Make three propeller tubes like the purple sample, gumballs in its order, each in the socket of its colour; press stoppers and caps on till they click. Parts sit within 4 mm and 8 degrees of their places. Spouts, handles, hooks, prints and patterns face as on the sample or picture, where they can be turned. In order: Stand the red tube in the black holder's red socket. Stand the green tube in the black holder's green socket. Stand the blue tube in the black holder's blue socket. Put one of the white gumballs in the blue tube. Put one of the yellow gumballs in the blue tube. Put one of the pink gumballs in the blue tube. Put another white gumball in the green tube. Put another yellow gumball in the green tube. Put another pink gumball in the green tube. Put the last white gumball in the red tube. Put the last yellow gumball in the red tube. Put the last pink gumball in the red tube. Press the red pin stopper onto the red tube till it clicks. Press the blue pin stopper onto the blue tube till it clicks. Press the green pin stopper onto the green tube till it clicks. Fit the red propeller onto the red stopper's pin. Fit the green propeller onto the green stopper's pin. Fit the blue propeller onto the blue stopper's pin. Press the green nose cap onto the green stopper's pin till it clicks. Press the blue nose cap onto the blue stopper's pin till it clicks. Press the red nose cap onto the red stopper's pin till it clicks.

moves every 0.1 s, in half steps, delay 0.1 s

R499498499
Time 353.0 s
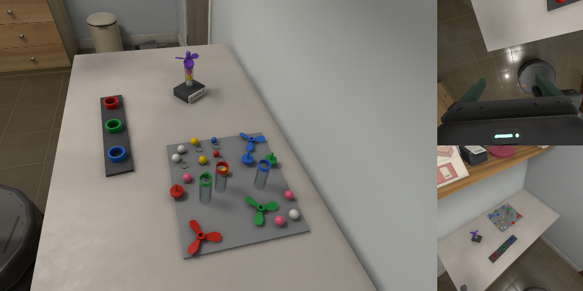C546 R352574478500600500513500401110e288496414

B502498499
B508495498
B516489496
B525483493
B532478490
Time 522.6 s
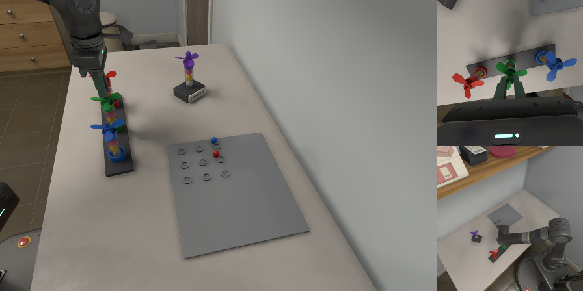C546 R428610399500600500517500401015e373494352

R500512497
R499512496
R497516497
R497520497
hold
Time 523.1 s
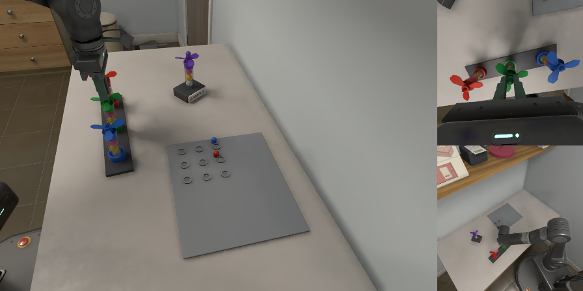C546 R428611399500600500517500401015e374494353

hold
R500508497
R500498497499502501511
hold
R499498499
hold
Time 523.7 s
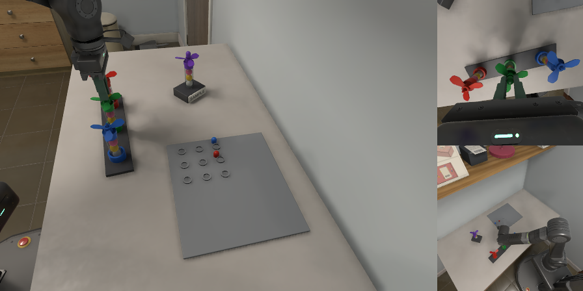C546 R428612399500600500516500401015e373494353

hold
hold
R499496496
R500486497
R503474497
R516470496
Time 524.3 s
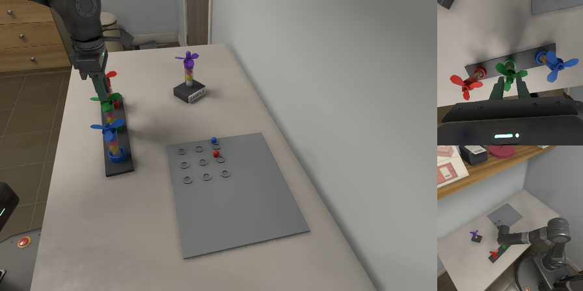C546 R428610399500600500516500401026e373494352

R535474494
R565492490
R588508488
R598522486
R599528485
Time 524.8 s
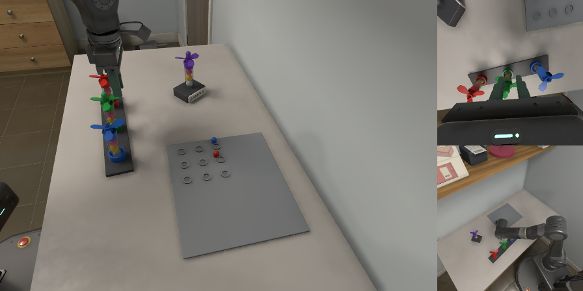C546 R444607397499600500516500401026e383498354

R598532483
R596532485
R595534486
R595538486
R592540486
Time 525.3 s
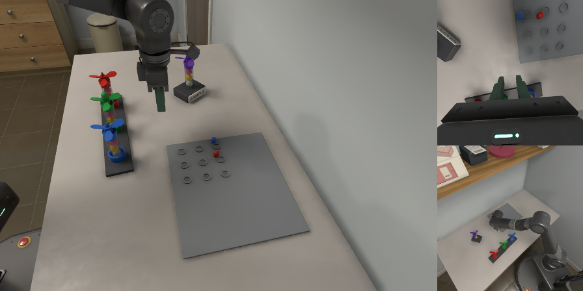C546 R471616394499600499516500401026e403510360

R591542485
R588544488501500499500
R584546489
R568544490
R551538490
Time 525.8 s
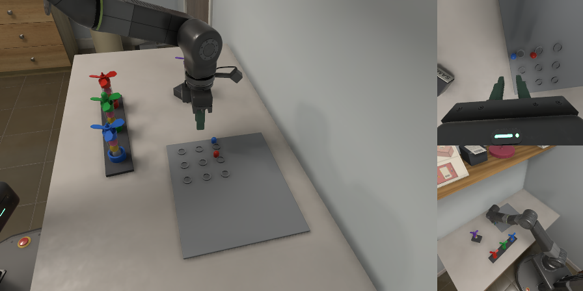C546 R495629391499600500516500401026e421527363

R533528494
R516518496
R504508499
hold
hold
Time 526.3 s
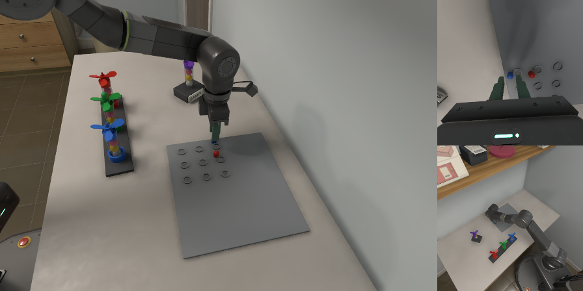C546 R501635390500600500516500401026e425532363

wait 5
R497508497
R497518497
R499522499
R499520499
R497512500
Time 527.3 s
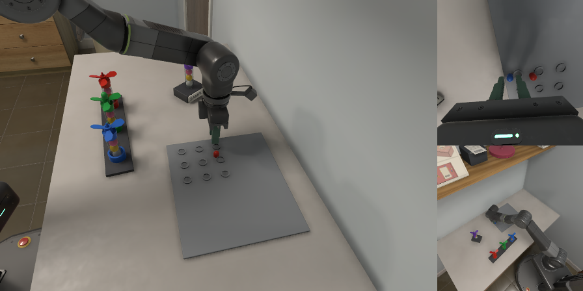C546 R501639390500600500516500401026e426534364

R499504499
R499500499
R499500499500500500474
hold
hold
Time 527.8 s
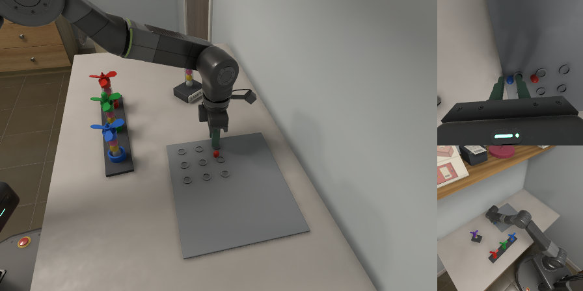C546 R501641390500600500516500401026e426534364

hold
hold
hold
R497496497
R496484499
R490470496
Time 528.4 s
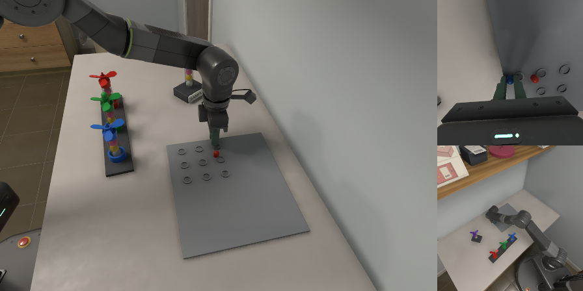C546 R501640390500600500516500401015e426534364

R469454491
R447442485
R428436480
R418438476
R413442476
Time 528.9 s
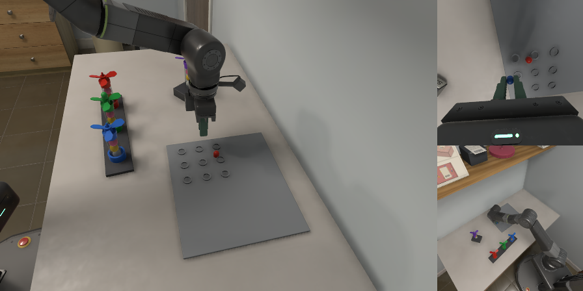C546 R489627386500600500516500401015e413517359

R410446476
R407450473
R407452473
R406454474
R406458474
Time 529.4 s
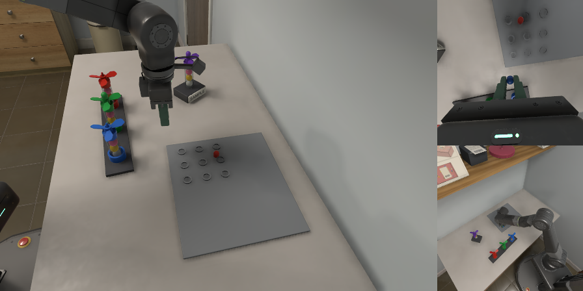C546 R464613380500600500516500401015e392500349

R404464473
R407470473500500500500
R418480476
R434492480
R458504488
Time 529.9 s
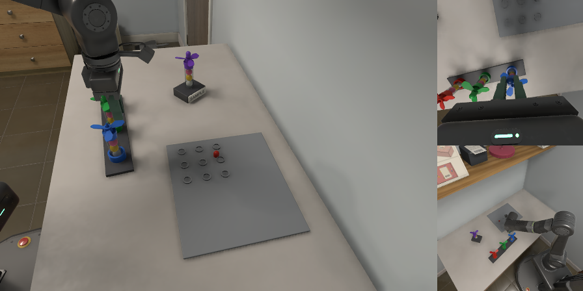C546 R441606373501600500517500401015e374491340

R477510494
R492508497
hold
hold
hold
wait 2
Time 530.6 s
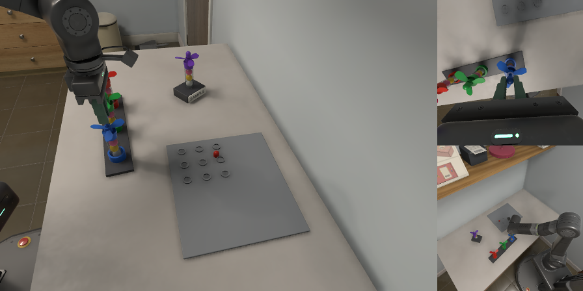C546 R436607372500600500517500401015e373490339

R501500499
hold
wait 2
R499504499
R499508499
R499512499
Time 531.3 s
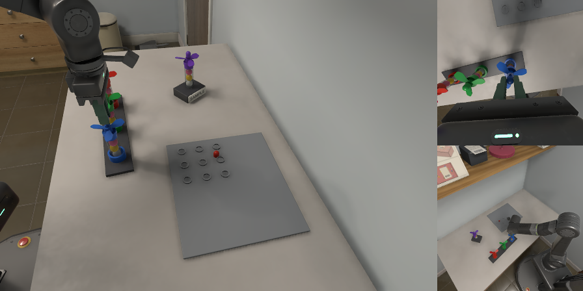C546 R437608372500600500517500401015e373491340

R499512499
R499512499
R499512499
R499512499
R499512499
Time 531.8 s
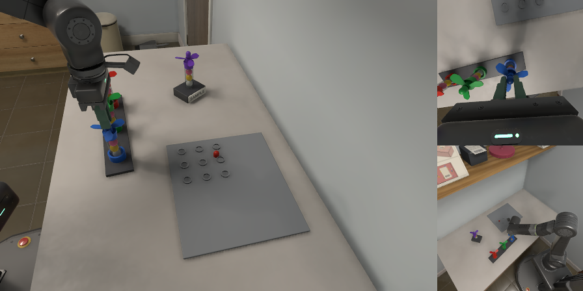C546 R437611372500600500517500401015e375491341

R499518499
R499520499
R497520497
hold
hold
hold
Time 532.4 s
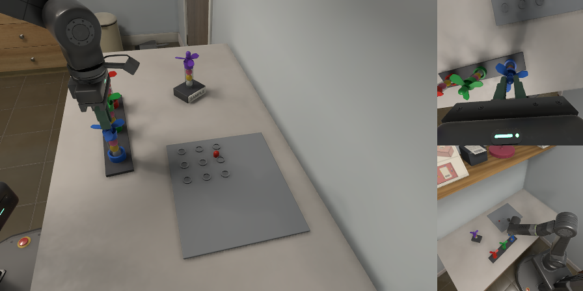C546 R437612372501600500517500401015e375491341

R499508499
R499500499499500501511
R499498499
hold
hold
hold
